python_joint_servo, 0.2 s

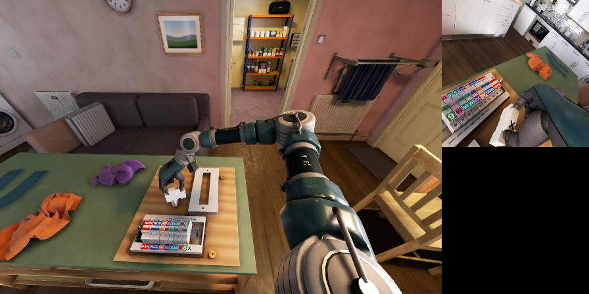R joints 94 57 -108 101 114 -44 -36, 516 -135 988, -6 3 -100, 37 93 1, 23, tips 16 20 124, 17 72 126, 6 45 63, -10 43 56, -22 42 51. Torso joints 755. Base. Camera 120 -59 1488, 61 -49 -63, -63 -78 0
arm.servo_j([1.640, 0.993, -1.880, 1.760, 1.996, -0.776, -0.632])
arm.gripper.move(0.023)
arm.move_thumb(0.016, 0.020, 0.124)
arm.move_index(0.017, 0.072, 0.126)
arm.move_middle(0.006, 0.045, 0.063)
arm.move_ring(-0.010, 0.043, 0.056)
arm.move_little(-0.022, 0.042, 0.051)
torso.move(0.755)
base.move(0.000, 0.000, 0.000)

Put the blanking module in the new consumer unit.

arm.servo_j([1.594, 0.986, -1.826, 1.754, 2.115, -0.948, -0.957])
arm.gripper.move(0.008)
arm.move_thumb(0.018, 0.043, 0.118)
arm.move_index(0.019, 0.049, 0.119)
arm.move_ring(-0.010, 0.043, 0.055)
torso.move(0.758)
